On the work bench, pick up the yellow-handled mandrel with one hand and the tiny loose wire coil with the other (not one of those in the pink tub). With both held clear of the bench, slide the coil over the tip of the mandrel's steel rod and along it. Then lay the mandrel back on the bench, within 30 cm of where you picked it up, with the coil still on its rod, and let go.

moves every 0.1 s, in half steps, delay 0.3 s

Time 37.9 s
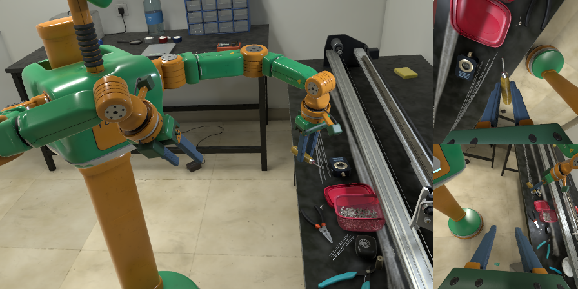C531 R474601407534580548593478471042e403563374 L543644464490598518414501449020e514581490

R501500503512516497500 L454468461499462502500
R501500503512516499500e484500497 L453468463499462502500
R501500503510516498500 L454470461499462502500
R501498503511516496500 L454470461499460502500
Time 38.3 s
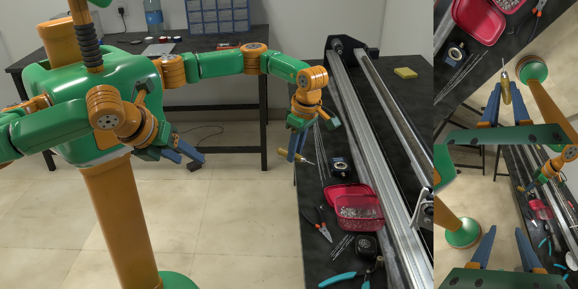C531 R475601407542575551588480458042e400565372 L534637456486598514431500427020e514579490

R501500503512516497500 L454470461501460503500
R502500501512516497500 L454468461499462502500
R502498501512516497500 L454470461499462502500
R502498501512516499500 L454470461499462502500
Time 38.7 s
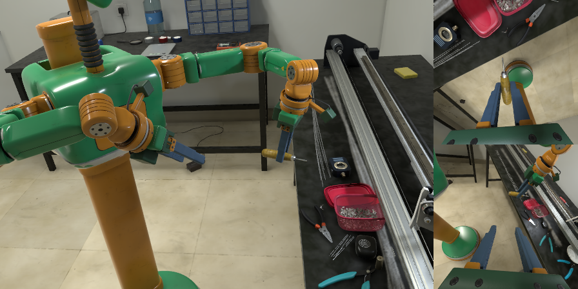C531 R476600408549570551582483445042e396566372 L525631447482598509455500411020e514578488

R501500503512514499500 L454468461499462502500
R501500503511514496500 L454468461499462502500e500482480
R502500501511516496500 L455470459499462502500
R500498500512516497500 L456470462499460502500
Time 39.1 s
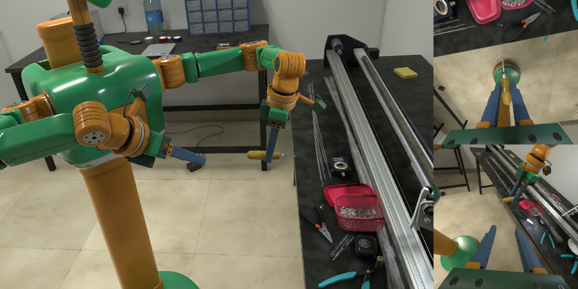C531 R477600408556565551575487435042e393567371 L516624439480598504482500402020e514576485

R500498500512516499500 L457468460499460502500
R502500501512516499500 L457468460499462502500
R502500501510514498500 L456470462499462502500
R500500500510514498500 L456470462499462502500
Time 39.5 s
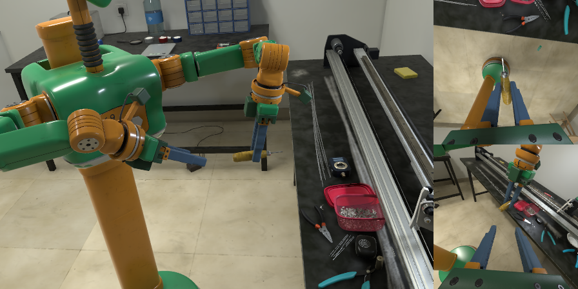C531 R478600408563559550566492425042e389568370 L507617431480598498511500401020e514572481

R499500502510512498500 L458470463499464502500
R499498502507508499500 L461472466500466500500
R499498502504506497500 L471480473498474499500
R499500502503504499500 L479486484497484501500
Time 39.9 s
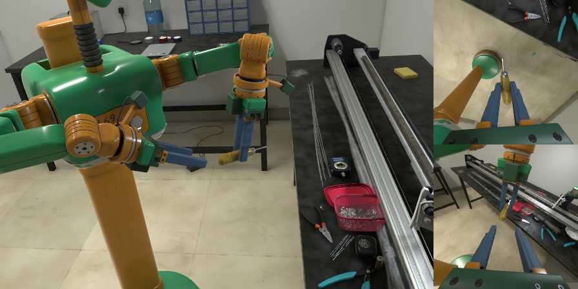C531 R478600408569555547557498418042e387569370 L498611422481598492539500408020e514569476

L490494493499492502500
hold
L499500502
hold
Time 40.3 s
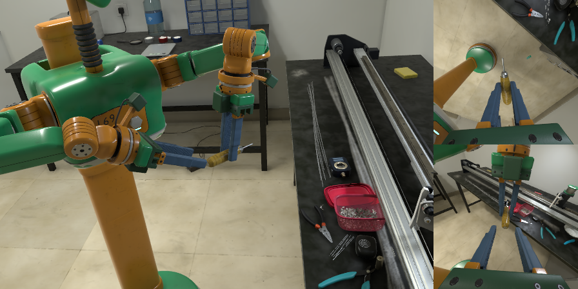C531 R479600408571553546554500416042e385569370 L493607417483598489554500416020e512565471

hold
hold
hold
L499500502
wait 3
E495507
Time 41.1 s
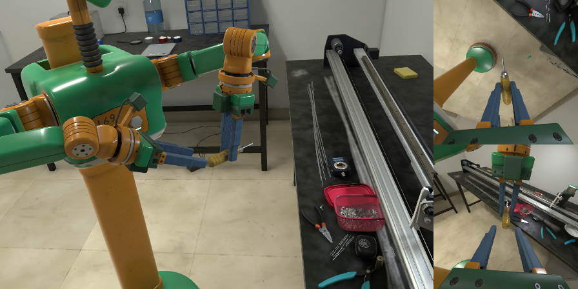C531 R479600408571553546554500416042e386569370 L493607417483598489554500416020e512565471

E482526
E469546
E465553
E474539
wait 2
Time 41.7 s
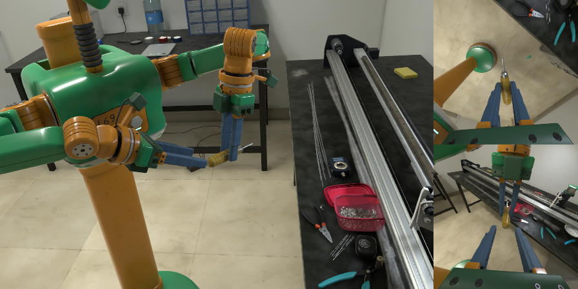C531 R479600408571553546554500416042e386569370 L493607417483598489554500416020e512565471

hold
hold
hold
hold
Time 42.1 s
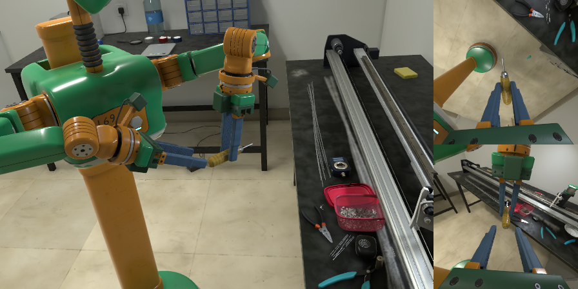C531 R479600408571553546554500416042e386569370 L493607417483598489554500416020e512565471

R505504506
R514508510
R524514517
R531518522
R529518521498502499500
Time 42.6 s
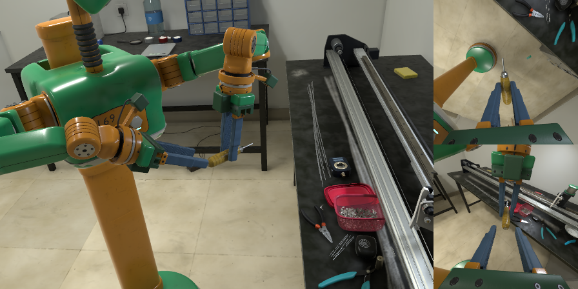C531 R480601409571553546554500416042e386569370 L493607417483598489554500416020e512565471

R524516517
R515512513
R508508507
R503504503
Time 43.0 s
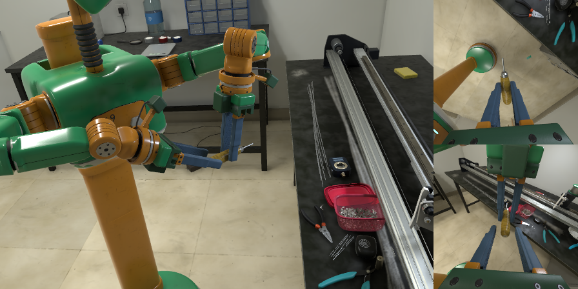C531 R486605413571553545554500416042e394568371 L493607417483598489554500416020e512565471

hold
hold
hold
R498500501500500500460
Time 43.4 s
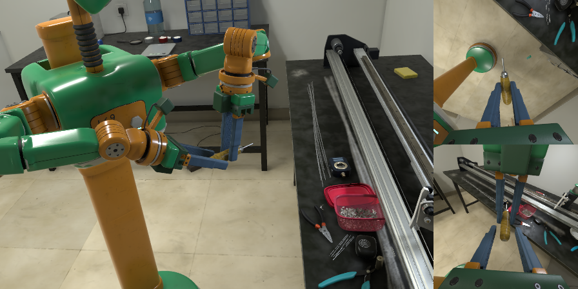C531 R489606414572553545553500416042e397568371 L493607417483598489554500416020e512565471

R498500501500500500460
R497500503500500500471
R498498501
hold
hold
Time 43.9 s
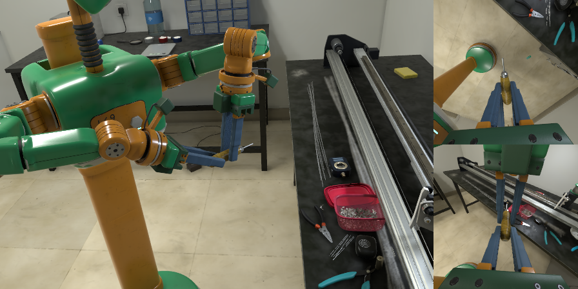C531 R489606414571553545554500416020e397568371 L493607417483598489554500416020e512565471

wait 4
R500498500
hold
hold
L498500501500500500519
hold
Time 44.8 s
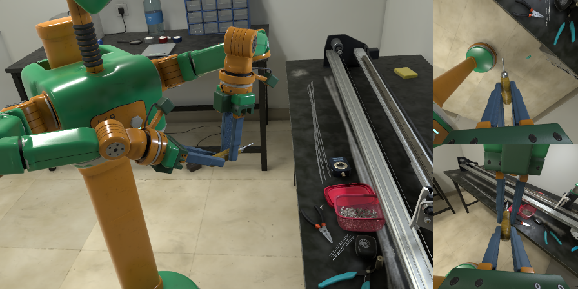C531 R489606414571553545554500416019e397568371 L493607417483598489554500416020e512565471

R498500501
hold
hold
L504492507
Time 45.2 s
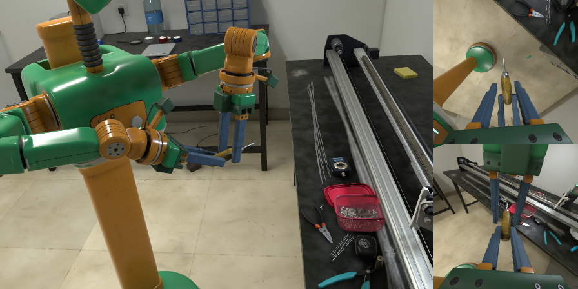C531 R489606414572553545553500415019e397568371 L493607417482598489554500416039e512565471

L513484512
L529476521
L545472530501496496492
L563484539500492492500
L576502545501488488500
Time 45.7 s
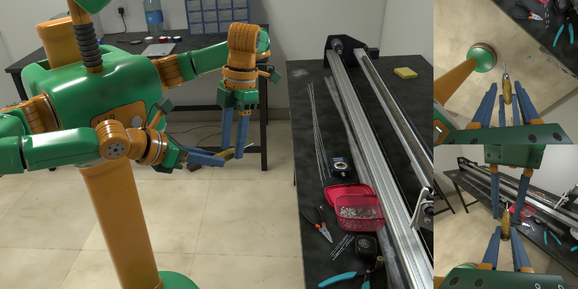C531 R489606414572553545553500415019e397568371 L497604419482598489554500416039e512565473

L576532539502488486500
L570558525502488486493
L566572515503490488500
L563578512503490488500
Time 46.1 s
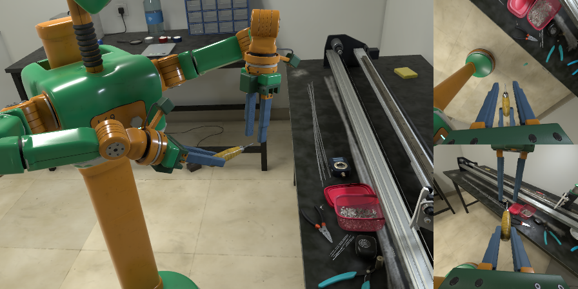C531 R489606414572553545553500416019e397568371 L511603427488599488560497420031e513565479

L563580512502490486500
L563578514500490485493
L564580515500488487500
L565580513500488487496
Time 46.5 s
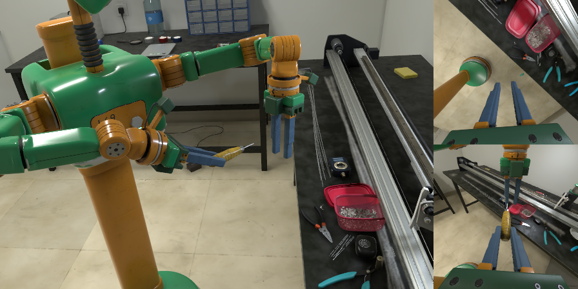C531 R489606414572553545553500415019e397568371 L525619430496599489565494424024e514572484

L561574512501490488500e500518492
L555568512501492488500e503516488
L540550507499494489500e501516490
L524530505500496492500e500512492
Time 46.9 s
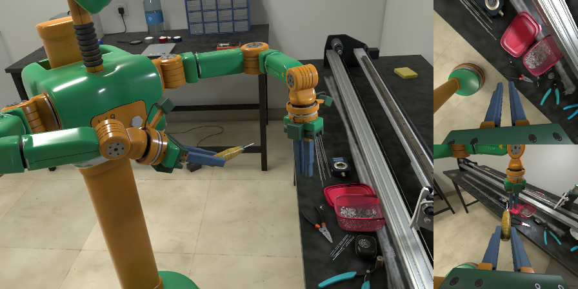C531 R489606414572553545553500415019e397567371 L539637433504599490571490430013e514578485

L512514503e499504496
hold
hold
hold
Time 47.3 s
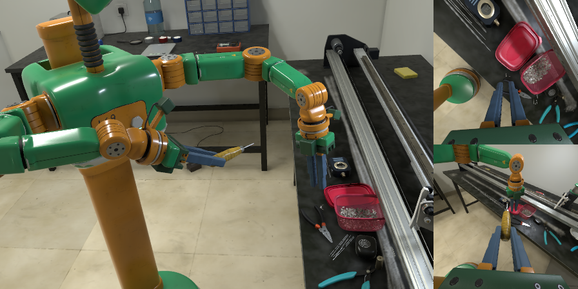C531 R489606414572553545553500415019e397568371 L547646434509599491573487433013e515581483

hold
L498502501501504498500
L498506499501510496500
L500510500504518495500
L502518501506522493500
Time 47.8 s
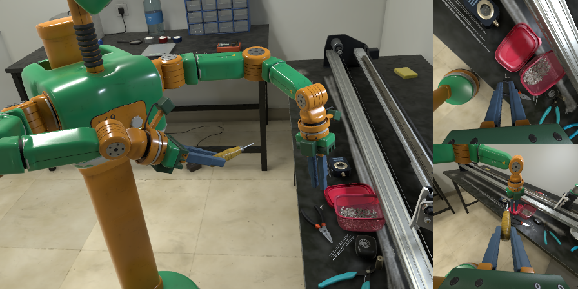C531 R489606414572553545553500415019e397568371 L548647434510599491572486432013e515581483

L501528498504514495500
L501536496501506498500
L501540496
L501538496
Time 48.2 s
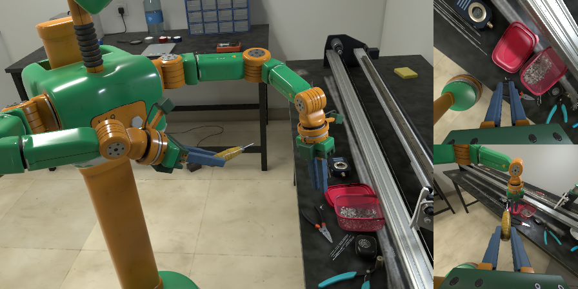C531 R489606414572553545553500415019e397568371 L548649434512599492564486424013e515582483

L501528496
L499518498
L498512499
L498508501
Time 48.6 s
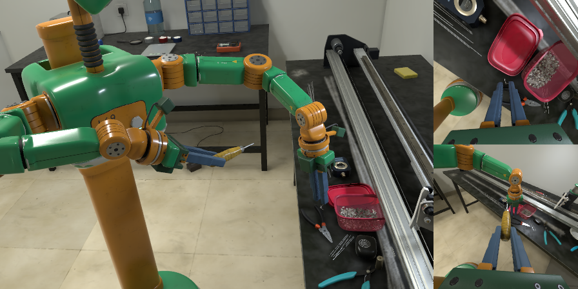C531 R489606414572553545553500415019e397568371 L549658433512599492562486423013e515585480

L498504501
L496504501
hold
hold
